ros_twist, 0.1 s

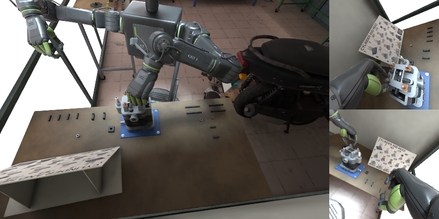R 407 -269 1094, -9 24 -97, 94 35 0, 15, tips 17 26 107, 17 68 108, 7 43 74, -10 40 66, -21 39 59. L 501 86 1027, 1 1 -100, -91 42 -1, 7, tips 12 -32 124, 20 -64 125, 7 -45 69, -10 -41 63, -22 -41 56. Base. Camera 822 246 1498, -54 -10 -83, -24 97 3

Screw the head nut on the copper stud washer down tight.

right_twist: {linear: {x: 0.000, y: 0.000, z: 0.000}, angular: {x: 0.00, y: 0.00, z: 0.00}}
right_gripper: {position: 0.016}
right_thumb: {thumb_x: 0.000, thumb_y: 0.000, thumb_z: 0.000}
right_index: {index_x: 0.000, index_y: 0.000, index_z: 0.000}
right_middle: {middle_x: 0.000, middle_y: 0.000, middle_z: 0.000}
right_ring: {ring_x: 0.000, ring_y: 0.000, ring_z: 0.000}
right_little: {little_x: 0.000, little_y: 0.000, little_z: 0.000}
left_twist: {linear: {x: 0.000, y: 0.000, z: 0.000}, angular: {x: 0.00, y: 0.00, z: 0.00}}
left_gripper: {position: 0.000}
left_thumb: {thumb_x: -0.008, thumb_y: -0.062, thumb_z: -0.010}
left_index: {index_x: 0.009, index_y: 0.054, index_z: -0.010}
left_middle: {middle_x: 0.000, middle_y: 0.000, middle_z: 0.000}
left_ring: {ring_x: 0.000, ring_y: 0.000, ring_z: 0.000}
left_little: {little_x: 0.000, little_y: 0.000, little_z: 0.000}
cmd_vel: {linear: {x: 0.000, y: 0.000}, angular: {z: 0.00}}
